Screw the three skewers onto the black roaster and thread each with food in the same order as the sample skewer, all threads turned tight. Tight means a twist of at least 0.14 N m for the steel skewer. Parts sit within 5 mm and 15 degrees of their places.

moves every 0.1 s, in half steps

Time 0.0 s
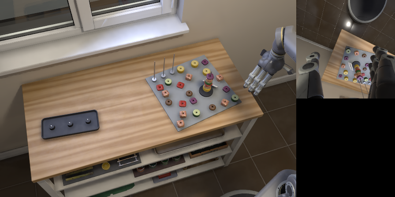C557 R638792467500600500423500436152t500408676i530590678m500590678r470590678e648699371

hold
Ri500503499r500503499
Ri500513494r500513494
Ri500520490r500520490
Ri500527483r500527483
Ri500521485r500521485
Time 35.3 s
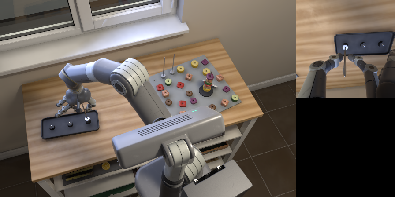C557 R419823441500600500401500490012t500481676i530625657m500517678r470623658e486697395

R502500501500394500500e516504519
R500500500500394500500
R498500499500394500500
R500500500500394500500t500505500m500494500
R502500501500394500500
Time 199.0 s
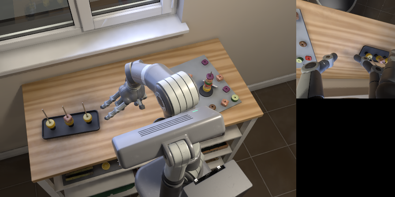C557 R481806436485599505410489458049t500463676i530625657m500535678r470622660e520673364

R621552505490514493500
R621552505490512493500
R622554503491510495500
R620556502495508496500
R615556503
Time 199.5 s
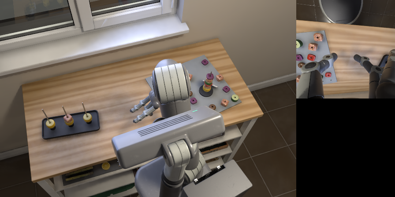C557 R515821436489599497406489469049t500463676i530625657m500536678r470622660e517676376

R609554503e495524569
R599550503
R585544501501500498500
R562532501
R541520501e526510526
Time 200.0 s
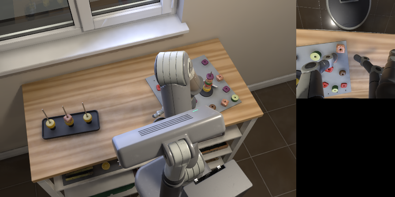C557 R540834436489599497406489469049t500463676i530625657m500535678r470622660e519682394

R520510502e522502510
hold
hold
hold
R500516500e506506514
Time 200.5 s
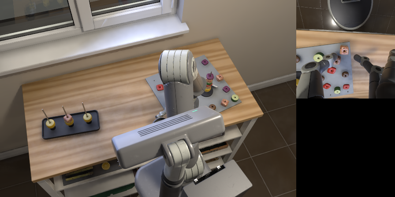C557 R543835437490599497406489469049t500463676i530625657m500535678r470622660e522682395

R498534499e517514530
R498548501e528520541
R498552499t500504500m500496500r500503497e536524543
R498542499500502500500t500505500e532520536
R500528500m500496500e525514523
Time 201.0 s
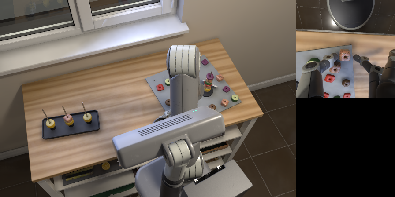C557 R542847437490599496405490470044t500465676i530625657m500533678r470621660e529688405

R500514500t500505500m500496500
Rt500505500m500496500
Rt500505500m500496500
Rt500505500m500496500
Rt500499500m500496500
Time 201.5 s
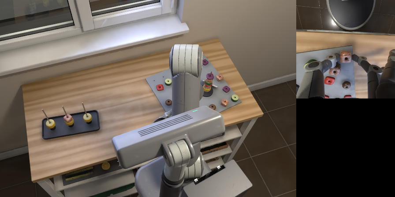C557 R542849437490599497405490470034t500471676i530625657m500528678r470621660e531689407

Rt500502499i500499501m500497499r500503497
R500498500t500505499i500496504m500493498r500500499
R500488500t500508498i500493506m500490497r500496503
R496474499i500491507r500494505e507482475
R484468500t500508498i500490507m500489497r500495504e499478466
R469464500i500494504r500496503e479478463
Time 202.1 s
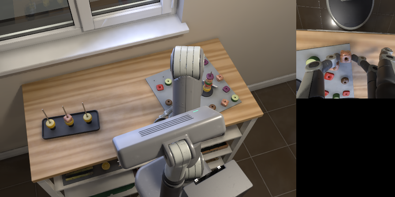C557 R540844437490599497405490470030t500472676i530608670m500526678r470612667e531685402

R441458502i500498501m500489497r500496502
R418452502i500502499r500497502
R402448502r500498501
R389444502i500504497r500495503
R385444503500498500500
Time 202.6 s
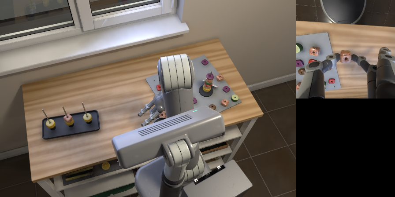C557 R518831438490600497405490470030t500473676i530607671m500526678r470607671e520678387

R384446501499494502500
R381448502499480502500i500503498r500497502
R381448502498462499500
R381450504498446499500
R381452504499436502500
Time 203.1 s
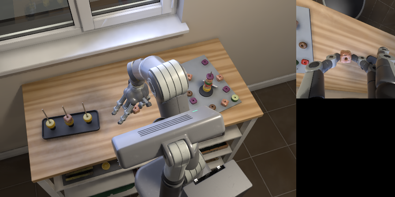C557 R481815439493600494421491440030t500473676i530604673m500526678r470602674e515676378

R381454504499430502500r500501499e466510503
R379454502499430502500e458514509
R377458501499438502500
R377460503499448502500r500498501
R379464504500468500500
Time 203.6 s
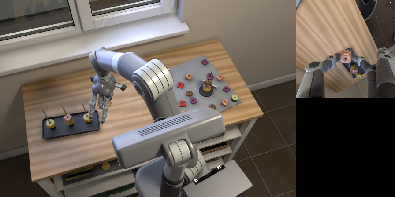C557 R447802440497599490467490406030t500473676i530604673m500526678r470602673e504681381

R379468504500486500500
R391474503499494502500r500497501
R408482501
R435490501
R456496500r500497501
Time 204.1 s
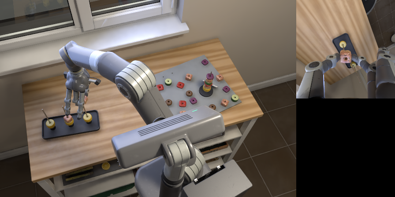C557 R423797441498599490472490405030t500473676i530604673m500526678r470598675e491688386

R479498500
Rr500497501
hold
R500500500
R500502500
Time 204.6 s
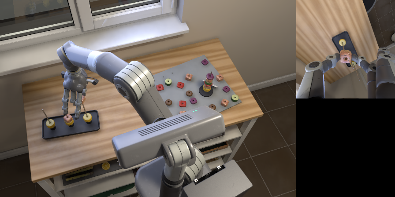C557 R420797441497599490471490405030t500473676i530604673m500526678r470595676e489689386

R500514500
R501528502
R501536502e487510503
R502536501
R500534500
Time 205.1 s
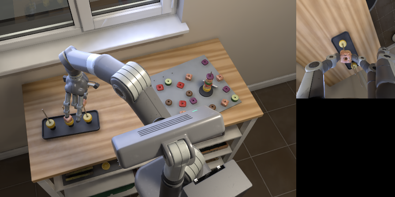C557 R420805441497599490471489405030t500473676i530604673m500526678r470595676e487691387

R502536501501500502500
R502542501504500509500
R502546499505500520500
R505550497508500531500e529484502
R507554498512500541500e541480509
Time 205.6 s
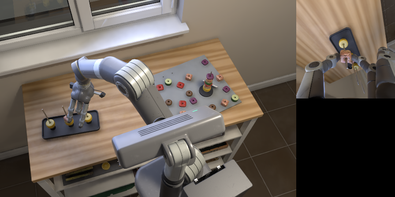C557 R420819441480598495474489404030t500473676i530604673m500526677r470595676e489691389

R507554498512500541500
R507550498509500534500
R504548499507500527500
R504546499507500521500t500505498i500503498m500493498
R502542499t500501500i500501500m500498500
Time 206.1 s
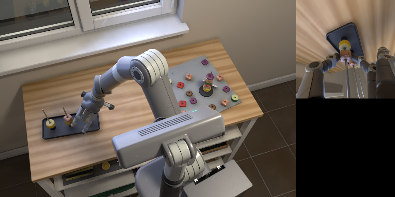C557 R421831441457590502476491403030t500473676i530604673m500526678r470595676e501692401

R501534498t500499500m500501500
R501520498499500502500t500498500m500502500e511514526
Rt500497500i500499500m500503500e511506513
Rt500494500i500501499m500505500r500504498
Rt500493500i500512492m500507500r500515492
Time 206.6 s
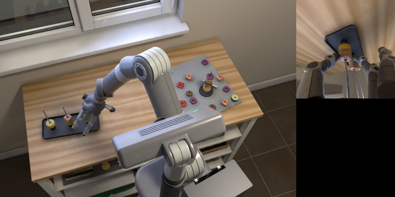C557 R421836441455589503476491403038t500469676i530603673m500530678r470595676e503695407

Ri500516489m500505500r500517491
R506494500t500495500i500514490m500504500r500516490
R518480497t500496500i500510492m500503500r500514490e522486494
R524470494i500506494r500512491e534478491
R528470495500502500500i500504496r500509493e535478487
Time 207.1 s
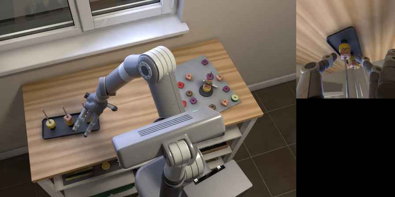C557 R425831440455589503475491404052t500461676i530621660m500537678r470622660e507692405

R533476501501504498500i500503497e536482489
R544486512499508498500i500503497e535486495
R560494525497514495500e531486494
R579500537496524493500e527484487
R600502542496534491500i500503497e523480477
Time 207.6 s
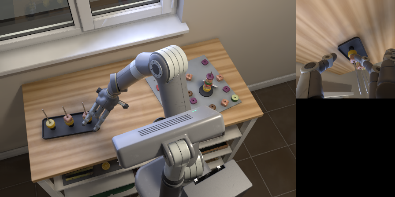C557 R440829445459591507463490407053t500461676i530619662m500537678r470624657e516688402

R615502542494542490500i500503497e516478471
R622504540491548487500i500503497
R623508536489554487500i500506494
R624508530489556487500
R628508523487558488500
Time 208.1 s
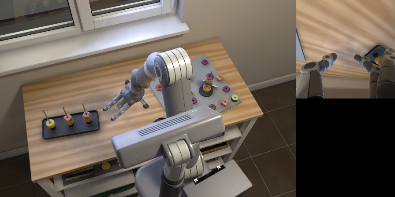C557 R477830455475596515421489440053t500461676i530618662m500537678r470624657e519683395

R630508519486560490500
R631510516484560489500
R630510509484558491500
R631510501483556493500
R632510495485554496500e511504511
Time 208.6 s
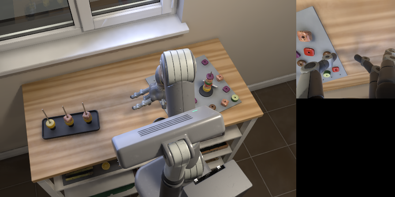C557 R514833457488599510401489493053t500461676i530619662m500537678r470624657e523682395

R629510490486550498500
R623510484486542498500
R609510481490532499500
R588508481494524500500
R561504482494516498500
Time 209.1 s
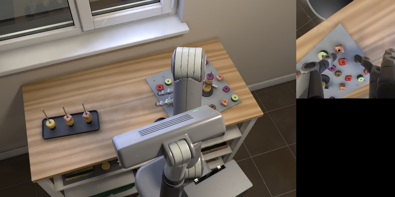C557 R544835452489599504405489528053t500461676i530619662m500537678r470624657e531683399

R537502487496508499500
R516502496
hold
hold
R498500499
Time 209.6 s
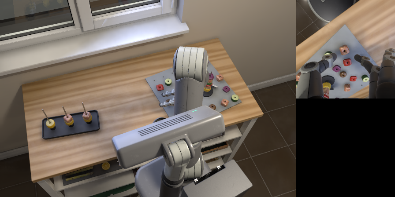C557 R547835451490599503405489530053t500461676i530619662m500537678r470624657e533683399

hold
Rt500498500m500501500
R500512500500502500500
R498530501t500499500
R498546501500502500500m500501500
R498552501t500503500m500497500
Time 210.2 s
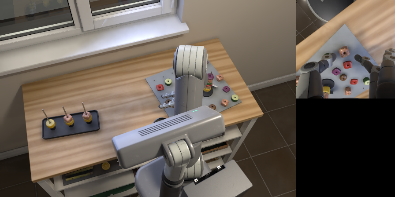C557 R546840451490599503405489530055t500460676i530619662m500538678r470624657e534687404

R498546501t500505500m500495500
R500534500t500505500m500495500
R501516498t500505500m500495500
R501504498t500505500m500495500
Rt500505500m500495500
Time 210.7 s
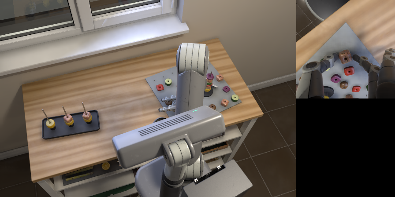C557 R546849451490599503405490531042t500466676i530619662m500531678r470624657e536691410

Rt500505500m500495500
Rt500505500m500495500
Rt500501500m500499500
Rt500503499i500505496m500494498r500498501
R500490500t500506498i500501499m500490497r500494505
R500476500t500508497i500496503m500488496r500493506
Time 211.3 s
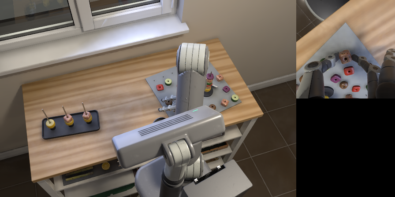C557 R546848451490599503405489531034t500469676i530620661m500527678r470622659e536690409

R498460499t500507498i500492506r500492506
R498452501t500508498i500494505m500488497r500492506
R495456505i500497502r500492506e476480468
R487468509i500499501m500489497r500492505e475488478
R466476519r500492505e475494485
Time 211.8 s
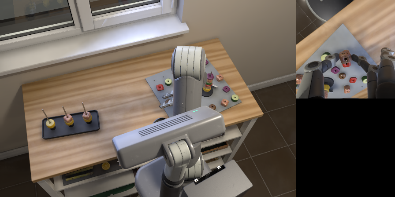C557 R545837452490599504405489531033t500470676i530610669m500526678r470609669e531685401

R444478528i500498501r500492505e467496491
R419474538r500492505
R396472544
R384470543
R378470537
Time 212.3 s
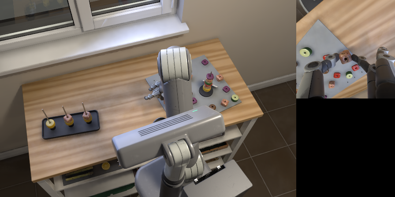C557 R524831461490599503405490531033t500470675i530603674m500526678r470599675e519684398

R375470530
R375470525
R372470518
R370470512500498500500
R370470503e449510482
